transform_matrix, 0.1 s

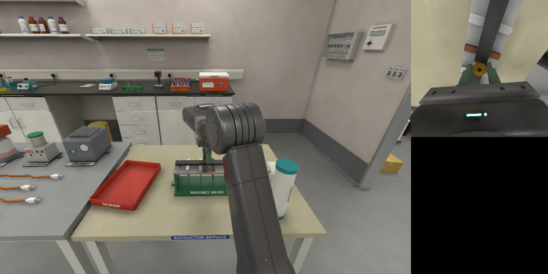R 443 497 155, 0 0 -100, -49 -87 0, 33. Camera -98 61 625, 69 56 -46, 63 -77 0
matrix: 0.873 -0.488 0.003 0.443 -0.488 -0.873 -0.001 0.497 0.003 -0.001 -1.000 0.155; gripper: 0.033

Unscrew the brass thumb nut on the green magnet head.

matrix: 0.999 -0.039 0.002 0.444 -0.039 -0.999 0.000 0.497 0.002 0.000 -1.000 0.156; gripper: 0.000
